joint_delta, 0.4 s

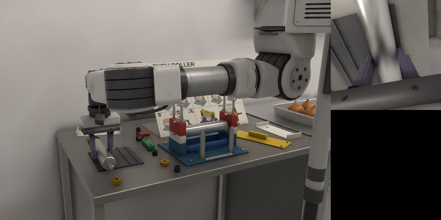R joints -48 90 97 104 -88 -83 -9, 734 -33 26, 0 0 -100, 74 68 0, 40. Torso joints 686. Base. Camera 266 776 400, 30 -92 -25, -95 -31 0

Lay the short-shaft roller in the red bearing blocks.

R496511482508486486500489
